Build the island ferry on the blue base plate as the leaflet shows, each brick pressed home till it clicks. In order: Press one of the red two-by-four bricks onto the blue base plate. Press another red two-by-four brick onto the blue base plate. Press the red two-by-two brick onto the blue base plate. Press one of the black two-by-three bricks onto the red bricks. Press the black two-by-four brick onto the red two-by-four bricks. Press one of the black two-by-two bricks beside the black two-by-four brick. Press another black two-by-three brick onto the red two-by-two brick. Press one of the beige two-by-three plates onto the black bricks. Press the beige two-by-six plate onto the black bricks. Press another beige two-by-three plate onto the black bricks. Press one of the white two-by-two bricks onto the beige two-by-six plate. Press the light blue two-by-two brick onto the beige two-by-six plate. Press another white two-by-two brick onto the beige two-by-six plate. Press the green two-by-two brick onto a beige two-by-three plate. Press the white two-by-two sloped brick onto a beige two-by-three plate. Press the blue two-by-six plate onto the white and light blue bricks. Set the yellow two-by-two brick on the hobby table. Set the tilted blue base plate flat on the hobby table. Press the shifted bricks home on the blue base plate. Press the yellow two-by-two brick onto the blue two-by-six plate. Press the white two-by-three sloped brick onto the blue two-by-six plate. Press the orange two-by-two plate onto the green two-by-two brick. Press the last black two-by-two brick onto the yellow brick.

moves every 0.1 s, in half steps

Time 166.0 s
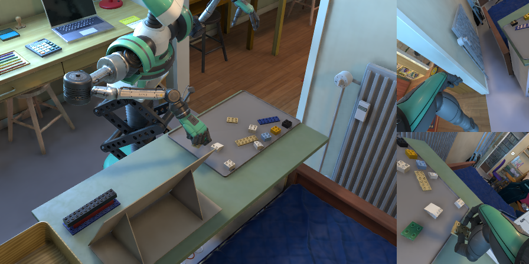C540 R498760543501600500584499446011t517529606i518564608m506545563r489543556l478542551e395699545 L558727734501600500408501538096t515512623i521394624m504394625r487393622l472396602e495747771

R419494426500512500500
R418494429500512500500
R416494431500512500500
R415496434500512500500e457466557
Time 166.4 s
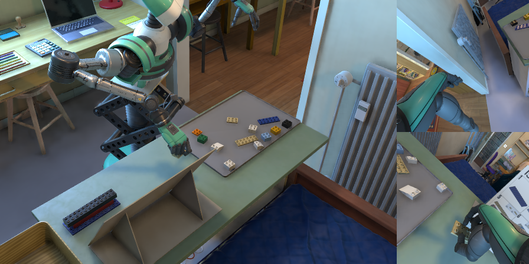C540 R480759528501600500579499438011t517529606i518564608m506545563r489543556l478542551e382685559 L558728734501600500408501538096t515512623i521394624m504394625r487393622l472396602e495747771

R415496434501512502500e463474551
R415496434501512502500e468480547
R414496436500512500500
R414498436498512501500
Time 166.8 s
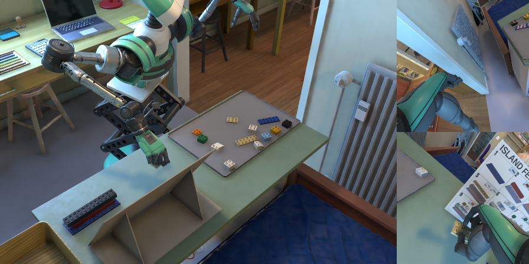C540 R462759514502600501573499432011t517529606i518564608m506545563r489543556l478542551e375681569 L558728734501600500408501538096t515512623i521394624m504394625r487393622l472396602e495747771

R414496436498512501500
R414496436501510502500
R415496434500508500500
R415498434500508500500
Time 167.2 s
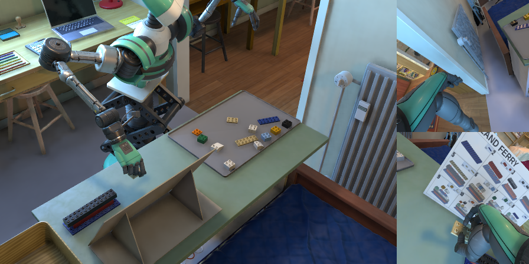C540 R443758500502600500568499426011t517529606i518564608m506545563r489543556l478542551e370683575 L558727734501600500408501538096t515512623i521394624m504394625r487393622l472396602e495747771

R414500436
R422504442
R432508448
R446518460
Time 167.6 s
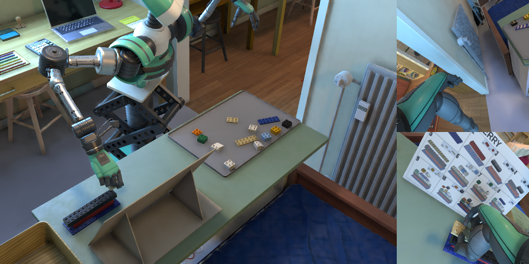C540 R427760488502600501567499425011t517529606i518564608m506545563r489543556l478542551e367691575 L558727734501600500408501538096t515512623i521394624m504394625r487393622l472396602e495747771

R463526474
R481526487499502502500
R494520495
R500512500
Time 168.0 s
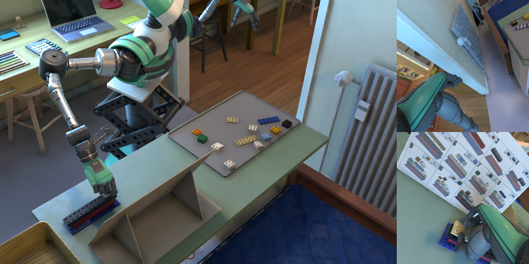C540 R423765486501600500566500425011t517529606i518564608m506545563r489543556l478542551e367694573 L558727734501600500408501538096t515512623i521394624m504394625r487393622l472396602e495747771

hold
hold
hold
R501506502
R499510504502500499500
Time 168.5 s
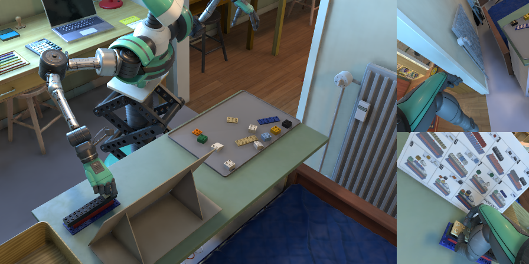C540 R423766486501600500566500425011t517529606i518564608m506545563r489543556l478542551e367694573 L558727734501600500408501538096t515512623i521394624m504394625r487393622l472396602e495747771

R499510502
R498508501
R498506501
R500506500
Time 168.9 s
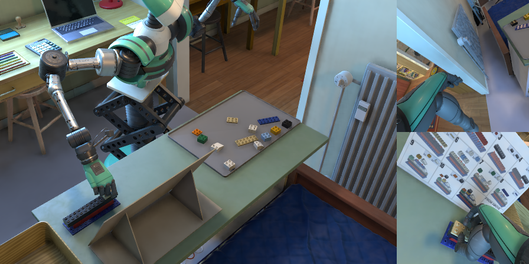C540 R423767486501600501566500425011t517529606i518565607m506545563r489543556l478542551e367694573 L558727734501600500408501538096t515512623i521394624m504394625r487393622l472396602e495747771

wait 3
R498502501
R498500501
hold
hold
R500502500500498500500
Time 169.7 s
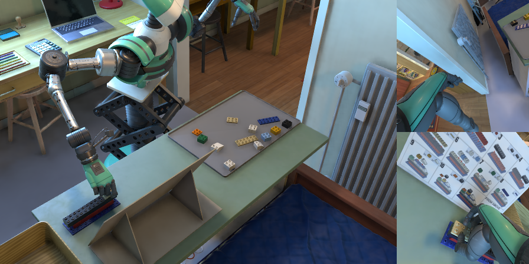C540 R423767486501600501566500425011t517529606i518565607m506545563r489543556l478542551e367694573 L558728734501600500408501538096t515512623i521394624m504394625r487393622l472396602e495747771

hold
hold
R500504500
R498508501
R498512501
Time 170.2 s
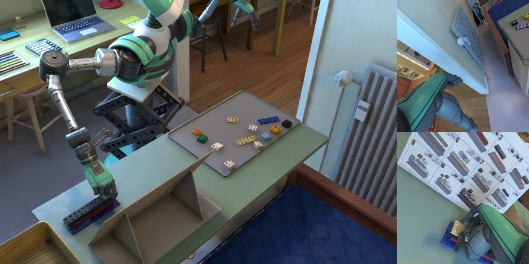C540 R423767486501600501567499425011t517529606i518565607m506545563r489543556l478542551e367695573 L558728734501600500408501538096t515512623i521394624m504394625r487393622l472396602e495747771

R498516501
R498520501500500500500
R499524502
R497528503
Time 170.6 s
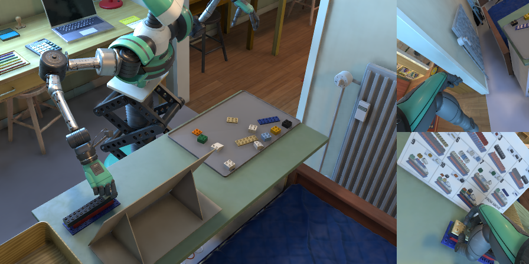C540 R423768486502600499566498425011t517529605i518566606m506545563r489543556l478542551e367695573 L558728735501600500408501538096t515512623i521394624m504394625r487393622l472396602e495747771

R497532503502500499500
R497536503
R501502496
R501502496
